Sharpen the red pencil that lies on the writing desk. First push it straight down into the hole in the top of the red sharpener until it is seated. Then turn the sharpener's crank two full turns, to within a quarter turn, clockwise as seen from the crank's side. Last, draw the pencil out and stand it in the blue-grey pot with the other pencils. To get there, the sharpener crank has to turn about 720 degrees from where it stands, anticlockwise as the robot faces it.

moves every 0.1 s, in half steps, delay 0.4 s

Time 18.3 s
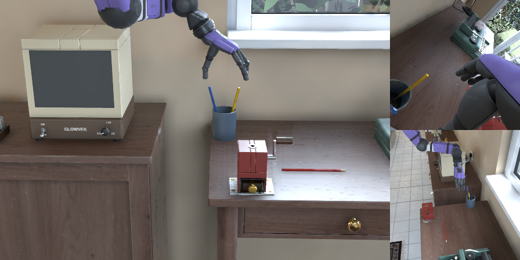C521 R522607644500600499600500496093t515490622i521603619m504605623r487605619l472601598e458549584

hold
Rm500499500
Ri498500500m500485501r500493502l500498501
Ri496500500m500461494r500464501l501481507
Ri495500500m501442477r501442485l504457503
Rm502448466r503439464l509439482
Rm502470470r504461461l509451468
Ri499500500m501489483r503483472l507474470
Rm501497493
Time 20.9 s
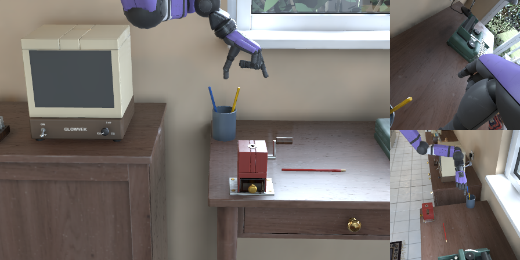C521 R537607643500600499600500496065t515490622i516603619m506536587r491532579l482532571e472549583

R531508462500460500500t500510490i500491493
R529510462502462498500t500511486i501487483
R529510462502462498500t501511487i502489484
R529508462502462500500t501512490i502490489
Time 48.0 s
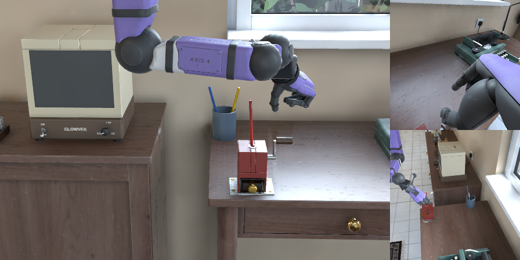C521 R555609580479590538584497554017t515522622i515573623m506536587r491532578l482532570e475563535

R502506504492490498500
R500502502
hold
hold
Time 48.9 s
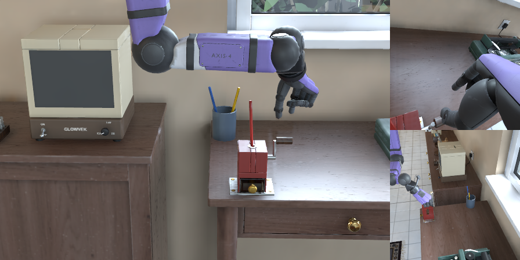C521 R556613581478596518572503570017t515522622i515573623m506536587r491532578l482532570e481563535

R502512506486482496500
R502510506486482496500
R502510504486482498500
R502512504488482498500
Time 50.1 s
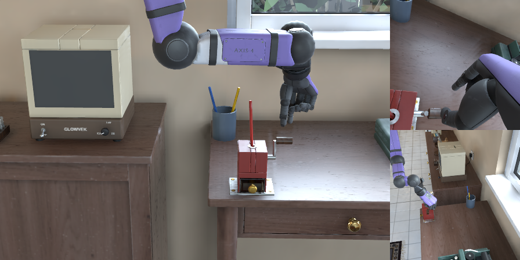C521 R557619582482597486546521587017t515522622i515573623m506536587r491532578l482532570e492561537

R496512498486482500500
R498510498486480500500
R496512498488480500500
R498512498486480502500
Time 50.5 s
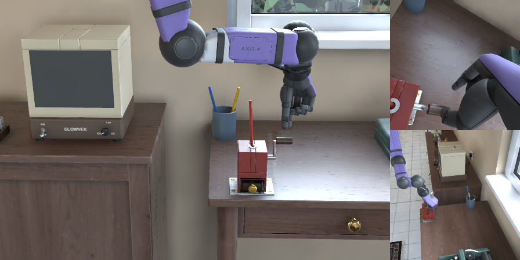C521 R557622582486595474533529590017t515522622i515573623m506536587r491532578l482532570e496560539

R496512498486482502500
R498514496488482504500
R494530488494484514500
R494544480500488522500
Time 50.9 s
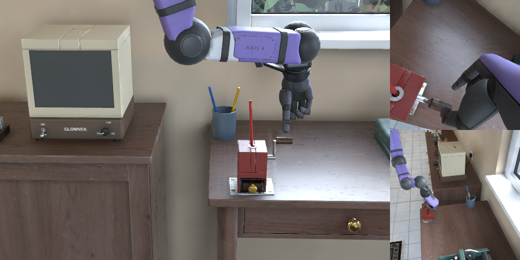C521 R557624581490593463521538590017t515522622i515573623m506536587r491532578l482532570e498560541

R494546478504492522500
R492538482504496514500
R496520490502498506500
hold
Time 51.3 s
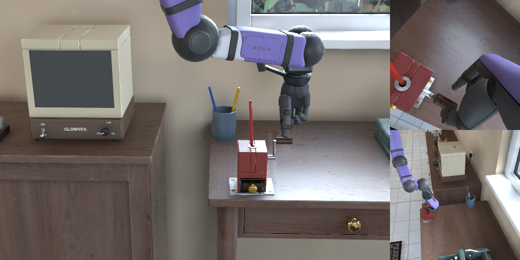C521 R556629578487590458507544590017t515522622i515573623m506536587r491532578l482532570e504558542

hold
Rt500504500i500491499
Ri501490499
Rt500504500
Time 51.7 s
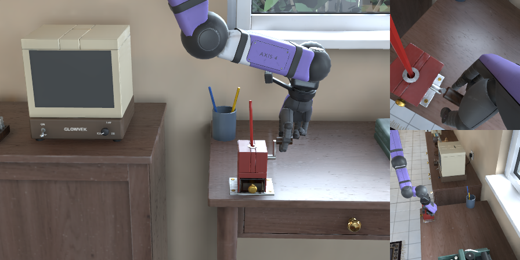C521 R555634576482589459502542591017t515522622i515573623m506536585r491532578l482532570e506557541

Rt500504500i500498500
Rt500504500
Rt500504500i499500500
Rt499504500i500497499
Rt500505500i501495499
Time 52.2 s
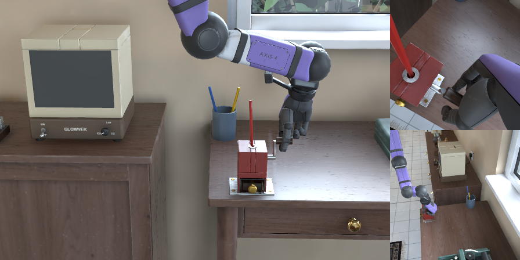C521 R555634576482589459502542591008t515526622i516563622m506536585r491532578l482532570e506557541

Rt500505500i500498500
Rt500505500i499503501
Rt500504500
Rt500499500i501497500
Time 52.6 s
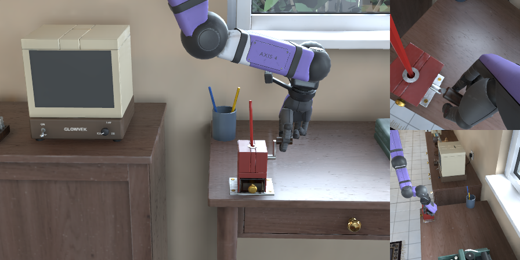C521 R555634576482589459502542591003t515531622i516562622m506536585r491532578l482532570e506557541

Ri501496499
Ri501495499
Ri500495499
hold
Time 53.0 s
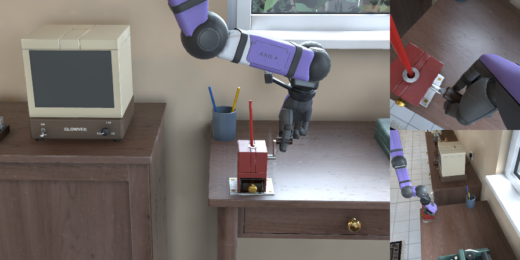C521 R555634576482589459502542591000t515534622i516563622m506536585r491532578l482532570e506557541

hold
Ri501496499
Rt500505499
Rt501510497i501493498m501499498r500499497l501500498
